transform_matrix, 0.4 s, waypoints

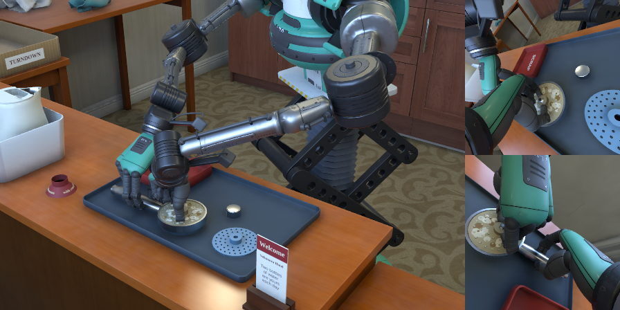R 523 162 25, 2 0 -100, 85 53 2, 19, tips 16 31 123, 25 65 124, 11 65 124, -10 42 56, -22 42 51. L 471 251 29, 0 0 -100, 24 97 0, 8, tips 17 -31 107, 18 -64 108, 6 -43 66, -9 -40 59, -21 -39 54. Base. Camera 725 1193 680, -32 -82 -47, -93 37 -1
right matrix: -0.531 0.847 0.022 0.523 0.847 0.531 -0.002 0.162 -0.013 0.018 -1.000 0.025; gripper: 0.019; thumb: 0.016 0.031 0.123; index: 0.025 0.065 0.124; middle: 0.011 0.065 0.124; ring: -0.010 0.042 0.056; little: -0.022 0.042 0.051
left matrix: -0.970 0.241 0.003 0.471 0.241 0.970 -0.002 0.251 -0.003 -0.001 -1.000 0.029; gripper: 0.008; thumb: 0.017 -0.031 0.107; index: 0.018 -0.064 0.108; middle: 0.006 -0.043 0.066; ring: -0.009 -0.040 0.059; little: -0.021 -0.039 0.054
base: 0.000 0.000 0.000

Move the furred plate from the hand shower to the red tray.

right matrix: -0.529 0.849 0.016 0.524 0.849 0.529 -0.011 0.159 -0.018 0.008 -1.000 0.013; gripper: 0.004; thumb: 0.022 0.075 0.099; index: 0.021 0.043 0.116; middle: 0.005 0.042 0.113; ring: -0.011 0.042 0.056
left matrix: -0.971 0.240 0.003 0.473 0.240 0.971 -0.005 0.251 -0.004 -0.004 -1.000 0.043; gripper: 0.000; thumb: 0.021 -0.058 0.089; index: 0.025 -0.036 0.087; middle: 0.006 -0.044 0.063; ring: -0.010 -0.042 0.056; little: -0.021 -0.040 0.052
